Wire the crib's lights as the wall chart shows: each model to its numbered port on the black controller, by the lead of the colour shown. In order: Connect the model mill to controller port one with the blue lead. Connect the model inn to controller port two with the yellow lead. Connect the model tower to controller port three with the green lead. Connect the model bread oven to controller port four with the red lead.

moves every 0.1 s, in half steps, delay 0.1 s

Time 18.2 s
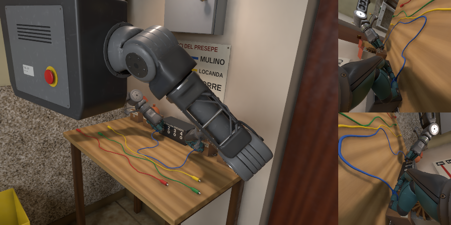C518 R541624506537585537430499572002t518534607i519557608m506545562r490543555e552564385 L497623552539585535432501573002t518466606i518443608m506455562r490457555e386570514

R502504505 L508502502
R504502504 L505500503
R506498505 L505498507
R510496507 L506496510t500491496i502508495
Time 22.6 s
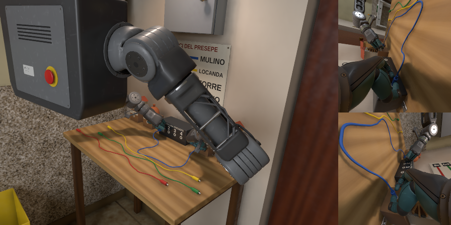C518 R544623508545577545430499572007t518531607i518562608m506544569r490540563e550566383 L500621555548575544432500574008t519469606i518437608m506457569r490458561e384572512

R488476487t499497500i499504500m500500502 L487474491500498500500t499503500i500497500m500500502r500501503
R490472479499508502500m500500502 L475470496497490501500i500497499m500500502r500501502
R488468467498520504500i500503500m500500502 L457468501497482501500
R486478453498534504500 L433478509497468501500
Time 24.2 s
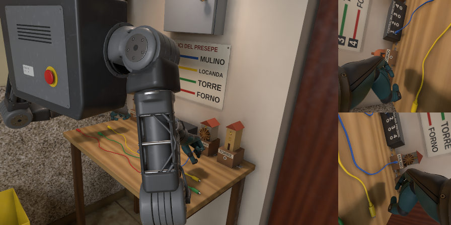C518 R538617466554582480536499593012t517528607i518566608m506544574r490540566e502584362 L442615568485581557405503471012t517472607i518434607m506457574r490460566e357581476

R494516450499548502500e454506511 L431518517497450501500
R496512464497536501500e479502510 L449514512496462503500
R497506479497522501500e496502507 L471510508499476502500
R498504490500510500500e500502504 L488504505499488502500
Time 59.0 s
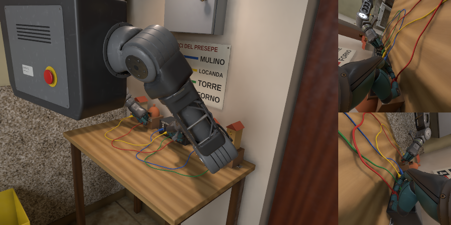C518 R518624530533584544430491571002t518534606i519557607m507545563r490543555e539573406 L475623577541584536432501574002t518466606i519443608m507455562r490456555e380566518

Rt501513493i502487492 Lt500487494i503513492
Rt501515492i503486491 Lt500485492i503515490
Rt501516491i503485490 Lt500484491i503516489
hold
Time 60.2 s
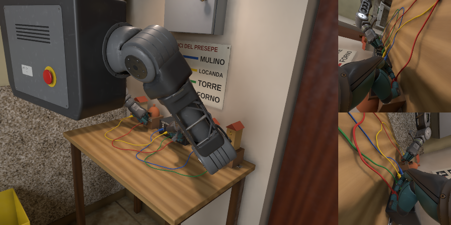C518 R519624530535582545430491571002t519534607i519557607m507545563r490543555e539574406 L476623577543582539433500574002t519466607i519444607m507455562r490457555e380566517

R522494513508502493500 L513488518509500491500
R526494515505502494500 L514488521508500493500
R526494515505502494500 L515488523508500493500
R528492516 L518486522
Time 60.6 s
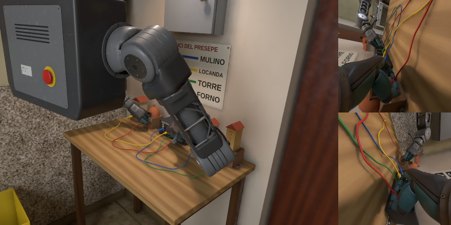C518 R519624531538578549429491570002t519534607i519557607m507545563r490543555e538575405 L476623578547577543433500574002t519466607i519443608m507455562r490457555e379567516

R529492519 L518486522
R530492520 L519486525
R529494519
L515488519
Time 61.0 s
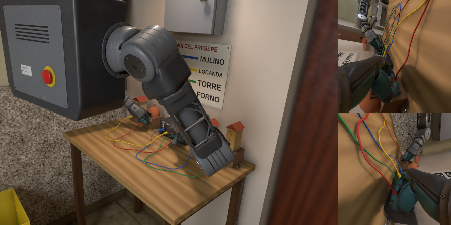C518 R520624532540577550429491570002t519534607i519557607m507545563r490543555e537575405 L477623579548576544433500574002t520466607i519443607m507455562r490457555e379568516

hold
hold
R521496513 L511490514
R513496509 L506494510
R508498506 L504496506
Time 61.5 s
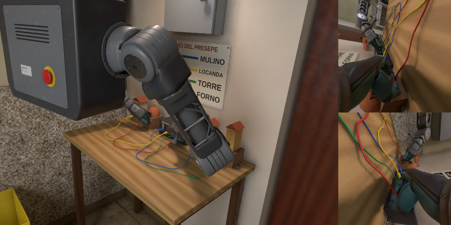C518 R520624532540577550429491570002t519534607i519557607m507545563r490543555e537575405 L477623579548576544433500574002t520466607i519443608m507455562r490457555e379568516

R505500503t501519488i504483489 L503498504t499482489i503518488
R505500503t500507497i501494497 Lt500493497i501507497
Rt500499500i500501500 L503498504t500501500i500499500
Rt500497500i500503500 Lt500503500i500497500
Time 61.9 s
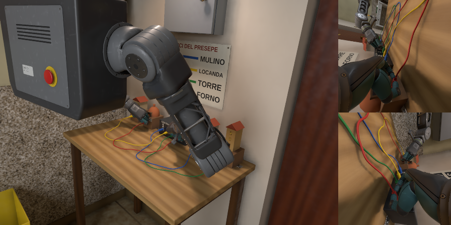C518 R520624532540577550430491571002t519534607i518557607m507545563r490543555e536576404 L477623579549575545433500574002t520466607i519443608m507455562r490457555e378568515

Rt500496500i500504500 Lt500505501i499496500
Li500497500
Rt500499500i500502500m500499503r500499503 Lt500501500i500497500m500501502r500501502
Rt499501500m500499507r500499505 Lt499498499i500498500m500501507r500501505
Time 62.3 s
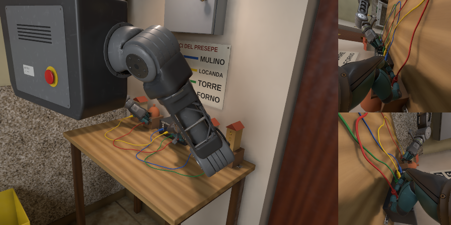C518 R521624532541576550430491571008t519530607i518561607m507545563r490543555e536575404 L477622579549575545432500574009t520471607i519440608m507455562r490457555e378568515

R496498498m500498507r500499506 L498498499t498498499i499499500m500502507r500501506
R492488494m499499507r500499505 L494488495m500501507r500501505
R487478489t499500500m499500505r500499505 L488480487m500500505r500501505
R487478489i499501501r500499504 L487478487r500501504
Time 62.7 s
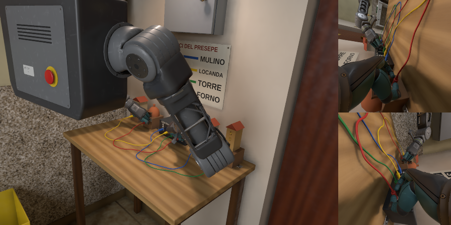C518 R520624532541577550430491571006t519531607i518562607m507543570r490542561e536576404 L477622579549575545432500574007t518469607i518438608m507457569r490458561e377568515

R490478488t499494500i499507501 L489478490t499505500i499494500m499500502
R492474476499498502500t498484503i497518502m500500501 L479474487497500501500t498516503i497482502
R488468456t496483508i497520508 L468468479t496518509i497479509r500500501
R490470430t497486507 L451470469t498514507i498486507
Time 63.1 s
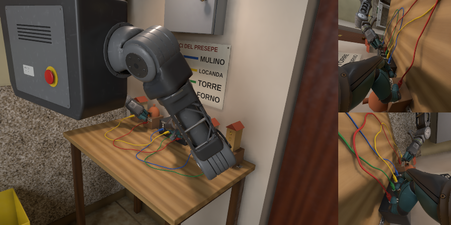C518 R518617528540577550430491570017t517524608i517570609m506543574r490541566e537576400 L473616576549575544432500574017t517475608i517431609m506457574r490460565e371567514

R491474411t498493504 L438472462501500498500t499507504i499494505
R492470400t499496502 L431470459t500504501i500499501
R490466399 L429466458501500498500t499502501
R488460407500502500500t501499500 L432460461t500501501
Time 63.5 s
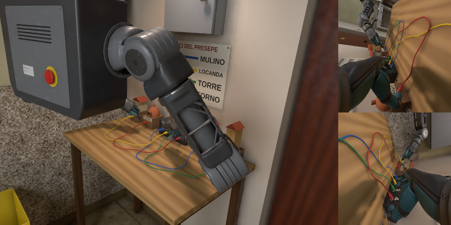C518 R516611510540577550429491570038t514510615i515584616m506543574r490541566e541573384 L460609568549575545432500573039t515490615i515416617m506457574r490460566e355563510

R487460419t501500500 L442460464499500497500
R489470441 L459468475t501500500
R496480464 L475480483
R499490484 L490490493
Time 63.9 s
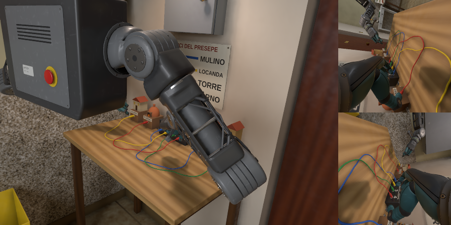C518 R513603492540577550430491571039t515510615i515584616m506543574r490541566e544568368 L448601560550574545432501573039t515491616i515416616m506457574r490460566e340555504

hold
L499500502
hold
hold
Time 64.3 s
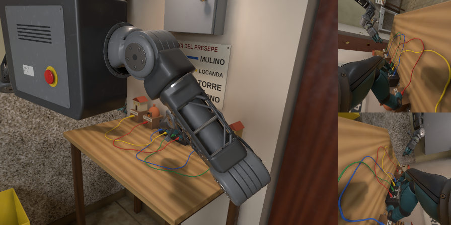C518 R513602490540577550430491571039t515510615i515584616m506543574r490541566e544567366 L446600560550574545432501573039t515491615i515416616m506457574r490460566e338553504

hold
hold
hold
hold
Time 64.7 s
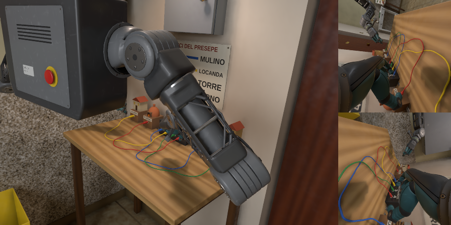C518 R513602490540577550430491571039t515510615i515584616m506543574r490541566e544567366 L446600560550574545432501573039t515491615i515416616m506457574r490460566e338553504

hold
hold
hold
hold
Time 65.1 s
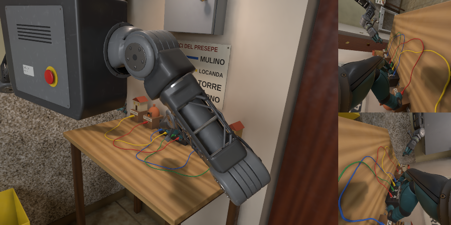C518 R513602490540577550430491571039t515510615i515584616m506543574r490541566e544567366 L446600560550574545432501573039t515491615i515416616m506457574r490460566e338553504

done
